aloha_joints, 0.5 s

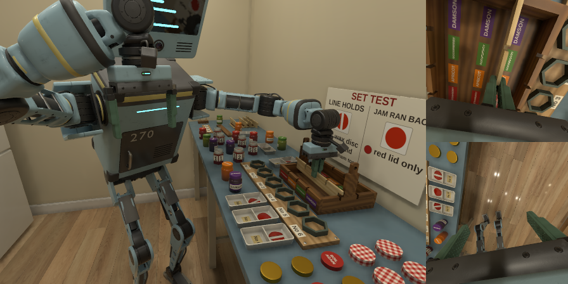R joints 136 36 -73 94 -73 115 -116, 488 -192 343, 0 0 -100, 0 -100 0, 110. L joints 110 49 -80 72 83 -91 -8, 600 399 78, -1 1 -100, -50 -86 -1, 5. Torso joints 372. Base. Camera 922 -379 460, -72 61 -32, 65 76 -1
[1.913, 0.860, -1.395, 1.259, 1.442, -1.594, -0.138, 0.05, 2.372, 0.634, -1.270, 1.647, -1.280, 2.008, -2.029, 1.00, 0.372, 0.000, 0.000, 0.000]

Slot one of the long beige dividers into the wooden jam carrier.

[1.877, 0.866, -1.394, 1.265, 1.430, -1.551, -0.137, 0.00, 2.372, 0.634, -1.270, 1.646, -1.281, 2.009, -2.029, 1.00, 0.372, 0.000, 0.000, 0.000]
